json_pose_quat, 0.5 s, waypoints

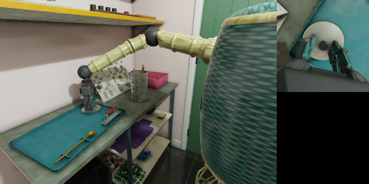R 875 -134 32, 0 0 -100, -39 92 0, 49. Base. Camera 192 504 471, 42 -83 -37, -90 -44 -3
{"arm": {"position": [0.875, -0.134, 0.032], "rotation": [0.000, -0.200, 0.980, 0.001], "gripper": 0.049}, "base": [0.000, 0.000, 0.000]}

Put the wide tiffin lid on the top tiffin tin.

{"arm": {"rotation": [0.000, -0.201, 0.980, 0.000], "gripper": 0.012}}
